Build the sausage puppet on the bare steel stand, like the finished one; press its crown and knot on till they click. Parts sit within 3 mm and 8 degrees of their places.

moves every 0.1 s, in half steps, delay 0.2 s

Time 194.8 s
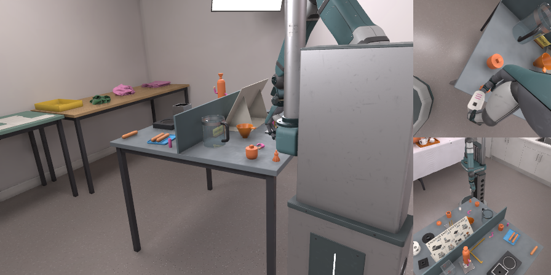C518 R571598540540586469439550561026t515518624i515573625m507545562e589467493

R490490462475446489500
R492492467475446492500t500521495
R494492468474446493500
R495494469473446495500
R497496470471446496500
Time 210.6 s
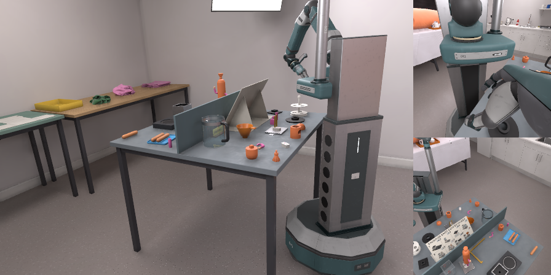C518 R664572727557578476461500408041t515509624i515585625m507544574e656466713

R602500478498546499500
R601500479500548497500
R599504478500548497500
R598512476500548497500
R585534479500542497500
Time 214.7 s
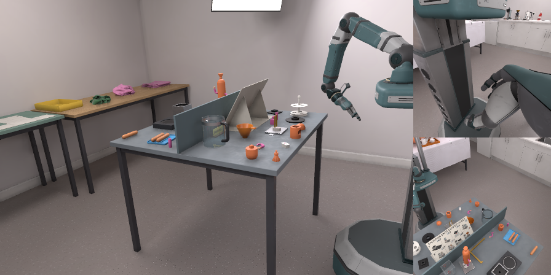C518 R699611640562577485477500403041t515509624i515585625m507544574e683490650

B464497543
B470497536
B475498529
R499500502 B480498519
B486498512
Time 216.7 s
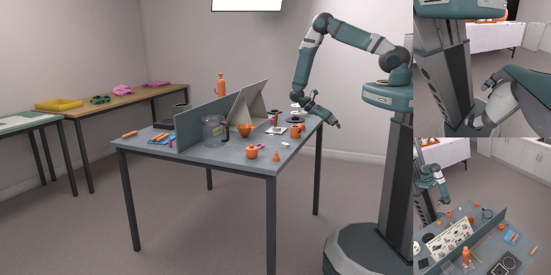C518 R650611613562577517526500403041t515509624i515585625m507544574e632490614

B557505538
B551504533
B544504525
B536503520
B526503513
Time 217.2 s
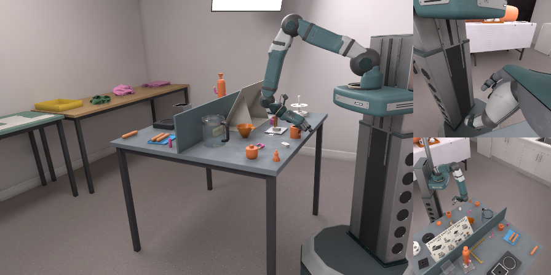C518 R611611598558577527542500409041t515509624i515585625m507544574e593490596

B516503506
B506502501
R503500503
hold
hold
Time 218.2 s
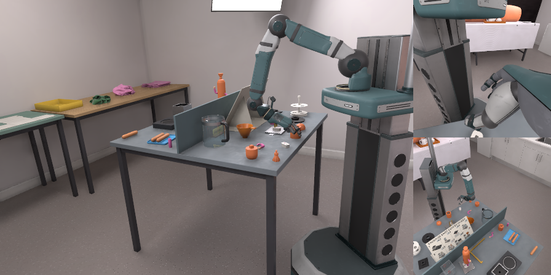C518 R598611592557577530546500411041t515509624i515585625m507544574e580490590

R488508508500502500500 B500500500
R474518520501504498500
R461526530500506497500
R454530534500506497500
R461526527501506498500
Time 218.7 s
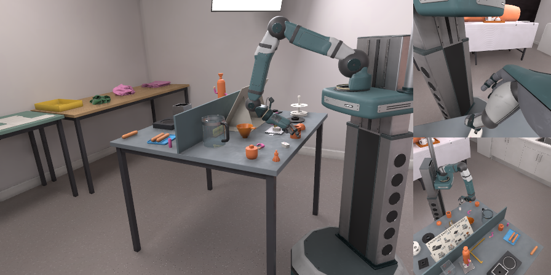C518 R595613594558576529545500411041t515509624i515585625m507544574e579493591

R473518519
R485510508
hold
hold
hold
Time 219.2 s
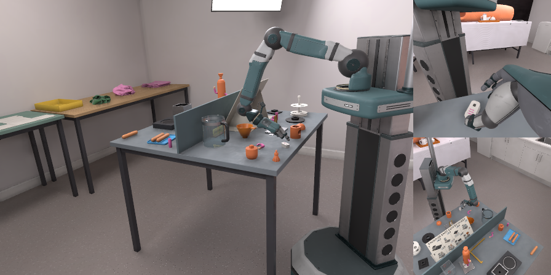C518 R586619600560575527541500409041t515509624i515585625m507544574e576502595

R506516502500502500500
R512532505500504500500
R513536506500504500500
R510532506500504500500
R510528504500504500500
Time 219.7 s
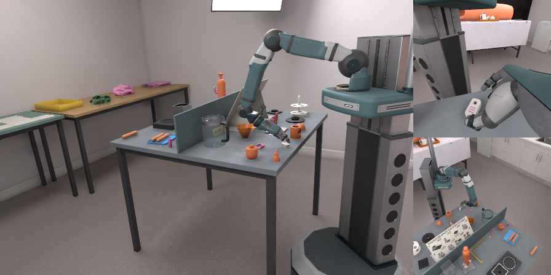C518 R588623601560575526540500408041t515509624i515585625m507544574e575505596

R509524502
R504514501
hold
hold
hold
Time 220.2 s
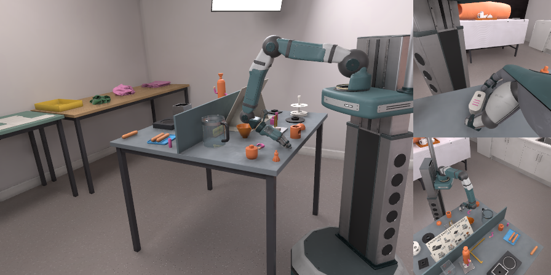C518 R590630602561575524538500407041t515509624i515585625m507544574e575511599

Rt500506500i500494500
hold
Ri500495500
Rt500504500i500495500
Ri500495500
Rt500503500i500495500
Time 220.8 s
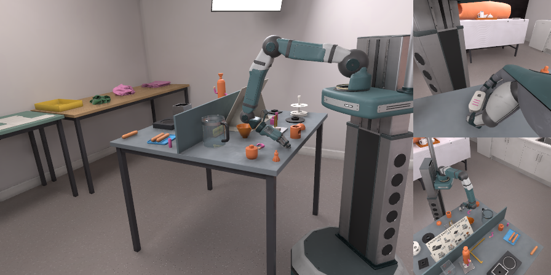C518 R590630602561575524538500407033t515514624i515579625m507544574e575510599

Rt500504500i500495500
Rt501500500i500499500
Rt501507499i501493499m500500499
Rt501515497i502486497m500500497
Rt501520496i502481496
Rm500500497
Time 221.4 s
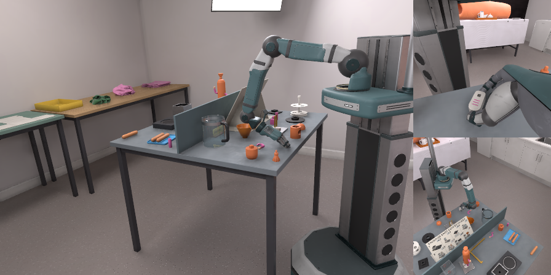C518 R590630602561575524538500407028t515516624i515574625m507544574e575510599

Rt501520496i502480495m500500497
Rm500500497
Rm500500497
hold
Rm500500497
R500488500
R500466500m500500497
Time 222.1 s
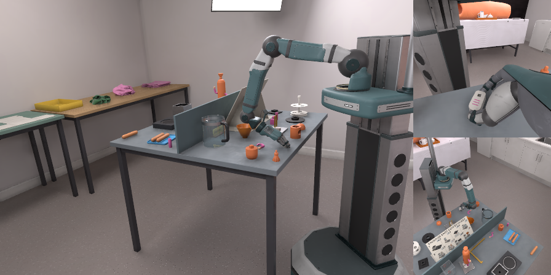C518 R590630602561575524538500407026t515518624i515573625m507544568e575510599

R498446506503504500500
R494432516507508501500m500501498
R485424529511514502500
R476418546517522502500
R472416553518526500500
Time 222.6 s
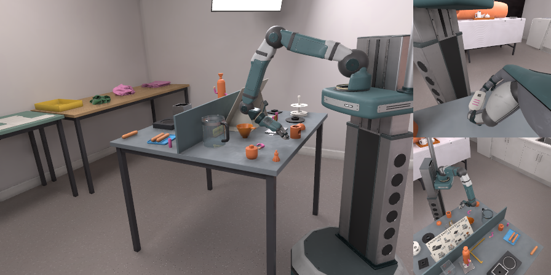C518 R589617604561575525533504406026t515518624i515573625m507545564e578501599

R471416554520526501500
R473418559523528501500
R476422564526534501500
R484436571531540501500
R495456575533548502500
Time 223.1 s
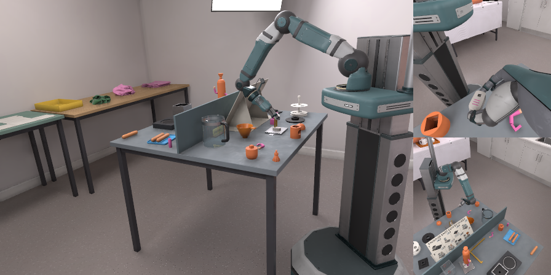C518 R582594620566572523508523403026t515518624i515573625m507545563e589486602

R505474576534550501500
R513490573533552499500
R516498573531552501500
R518500574533554502500
R521500574531554501500
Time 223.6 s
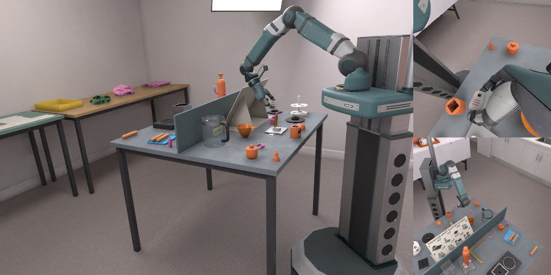C518 R583585640574567511465551421026t515518624i515573625m507545563e600481610

R521500574530554502500
R519502575530554502500
R521502574527554502500
R526508571527554502500
R530520566527556502500
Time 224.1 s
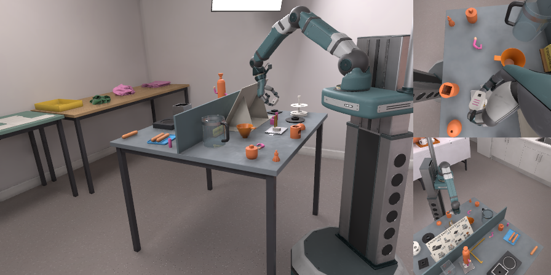C518 R589585661573567490434567466026t515518624i515573625m507545563e609481618

R538542554526554504500
R545564542524552505500
R550578531522550506500
R554584520520546504500
R548578512517538504500
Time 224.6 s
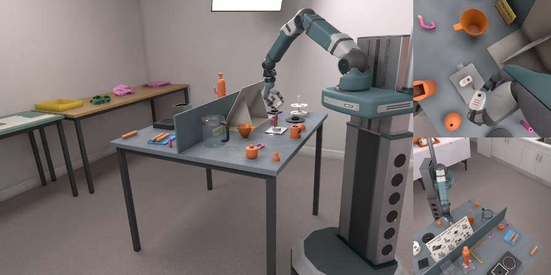C518 R599596676561574471428567520026t515518624i515573625m507545563e618483625

R534558506513528503500
R520536501506516502500
R507516501503506500500
hold
hold
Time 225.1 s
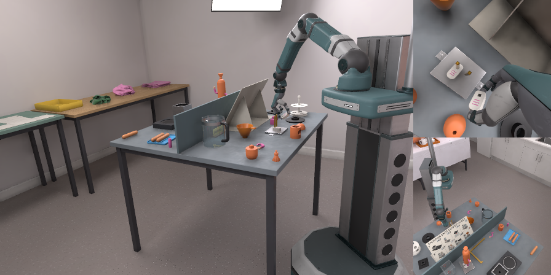C518 R608612679549579464435561546026t515518624i515573625m507545563e624488631

hold
B496500504
B484500515
R503498500 B468499530
R506498500 B456498543
B451498547
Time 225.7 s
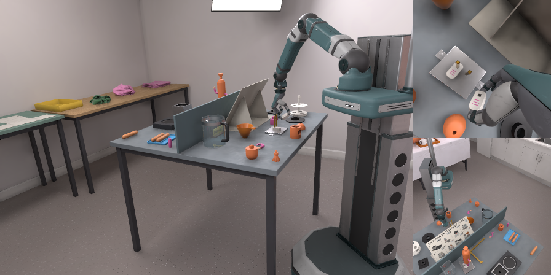C518 R609612678550579465435561545026t515518624i515573625m507545563e626488631

R497500500 B454498543
R497500500500500500500 B465499534
B480499520
B493499507
R497500500 B495499503
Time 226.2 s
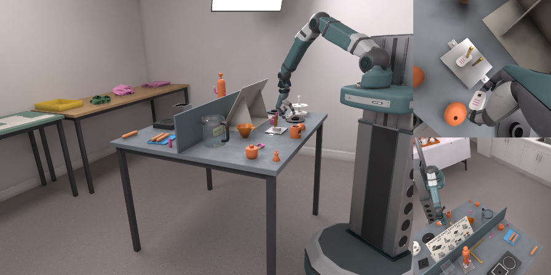C518 R616612677554580473429561535026t515518624i515573625m507545563e638488632

B490499506
B483499511
B477499516
B471499521
R498500499 B465499525
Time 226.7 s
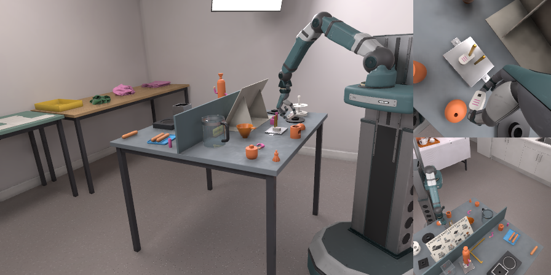C518 R617612677555579475427561532026t515518624i515573625m507545563e642488633

B460499529
B456498533
B451498536
B447498538
B443498541
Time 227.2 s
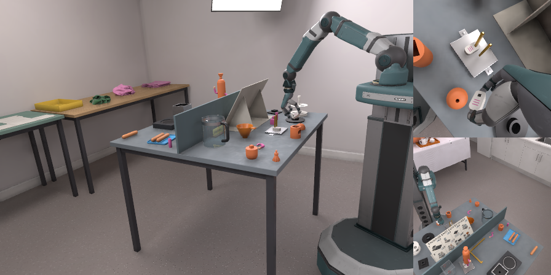C518 R624612678558579481424561525026t515518624i515573625m507545563e653488637

B440497545
B436497548
B434497549
B432496550
R500500500 B430496552
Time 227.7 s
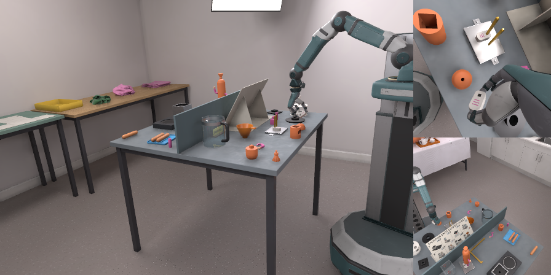C518 R636612681560579491421561512026t515518624i515573625m507545563e671488646

B428496552
B428496552
B428496553
B428496553
B428496553
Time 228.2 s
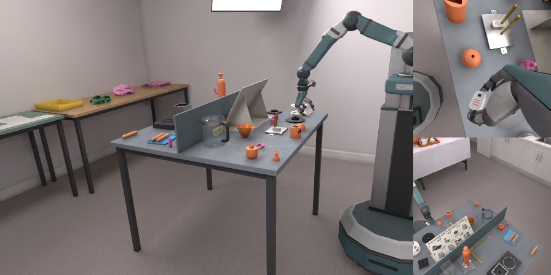C518 R649612688561580503421561495026t515518624i515573625m507545563e691488661

B430496552
B432496550
B434496548
B436497546
B439497543
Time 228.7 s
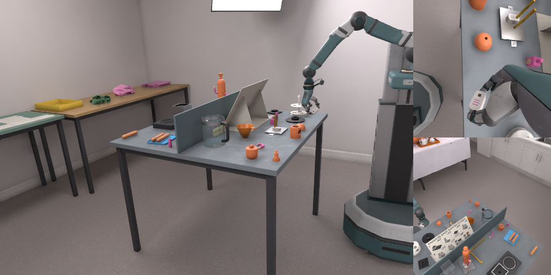C518 R660612698559580515423561479026t515518624i515573625m507545563e707488680

B442497541
B446497539
B451498534
B456498529
B461499526
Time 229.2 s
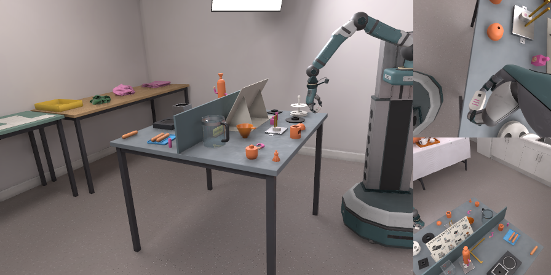C518 R668612707555579526428561466026t515518624i515573625m507545563e717488698

B466499523
R500500500 B471499519
B476499515
R500500500 B482499509
B488500506
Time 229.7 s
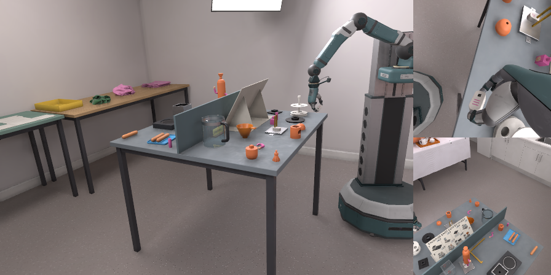C518 R671612714552579532433561458026t515518624i515573625m507545563e722488710

B494500503
hold
hold
R500500500
hold
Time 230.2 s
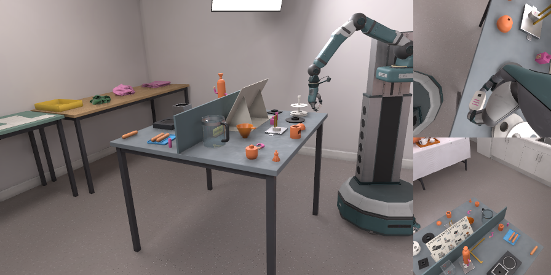C518 R672612718551579533433561457026t515518624i515573625m507545563e723488714

hold
hold
hold
hold
R481494489499510507500
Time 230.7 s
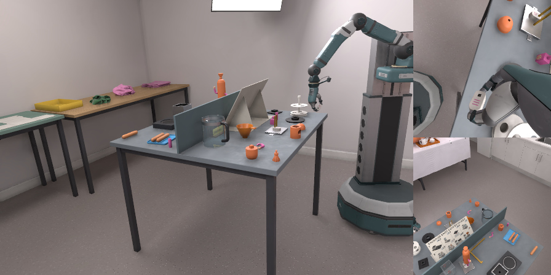C518 R672612717551579533434561456026t515518624i515573625m507545563e723488714

R457490476500522516500
R438486462499532523500
R422482453493542529500
R414478449491546532500
R414480449488544532500
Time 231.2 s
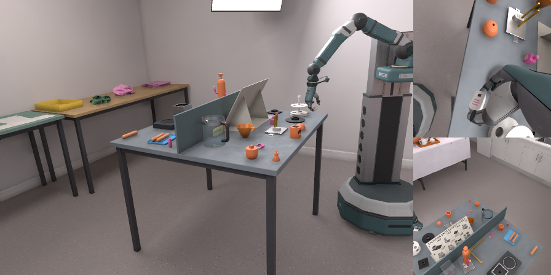C518 R664610712547585525422553467026t515518624i515573625m507545563e723488712

R416482450484544531500
R417480449480544533500
R416480448477544533500
R417482449474544530500
R417484449469542529500
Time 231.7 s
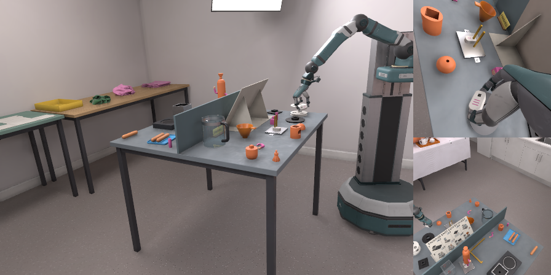C518 R639605697525597497403525500026t515518624i515573625m507545563e721490707

R416484450468540531500
R417484449464538529500
R417486449461536530500
R417490449459534528500
R423498454459530525500
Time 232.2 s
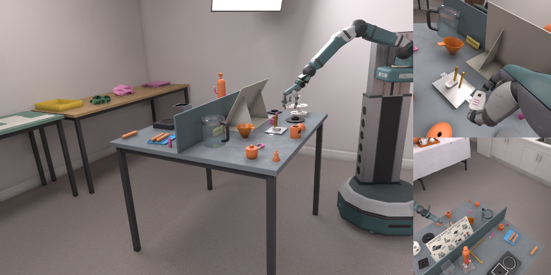C518 R615600682492593464406505534026t515518624i515573625m507545563e718498702

R450516469471518518500
R476532487486508509500
R493524499
hold
hold
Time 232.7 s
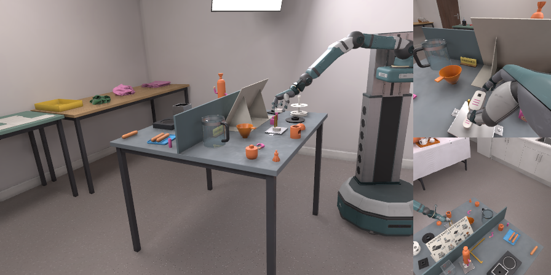C518 R598602671467576444415501553026t515518624i515573625m507545563e713514699

R500500500
R500500500
hold
R500506500
R500512500
R500514500
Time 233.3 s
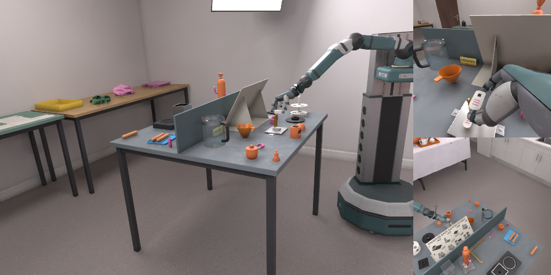C518 R598603671466576444415501553026t515518624i515573625m507545563e713515699

R500514500
R500518500
R500524500
R500532500
R500538500
